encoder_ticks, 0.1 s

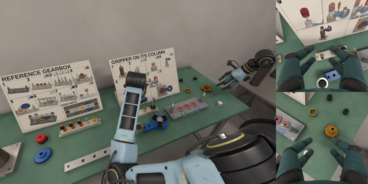R joints 53 88 -64 127 -102 53 -82, 448 -284 109, 41 26 -88, 54 -84 0, 46, tips 19 -32 131, 19 31 131, -19 31 131, -19 -31 131. L joints 24 42 -17 117 -135 91 -73, 522 249 123, 46 -13 -88, -27 -96 1, 37, tips 19 26 132, 19 -27 131, -19 -26 131, -19 26 131. Torso joints 655. Base. Camera 71 406 588, 70 -27 -66, -38 -93 -3
2650,3047,1315,3490,885,2651,1115,46,19,-32,131,19,31,131,-19,31,131,-19,-31,131,2316,2529,1856,3374,513,3086,1212,37,19,26,132,19,-27,131,-19,-26,131,-19,26,131,655,0,0,2048

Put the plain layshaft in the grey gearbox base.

2650,3047,1315,3490,885,2651,1115,46,19,-31,131,19,31,131,-19,32,131,-19,-32,131,2313,2528,1853,3371,509,3080,1211,36,19,25,131,19,-25,131,-19,-25,131,-19,25,131,655,0,0,2048
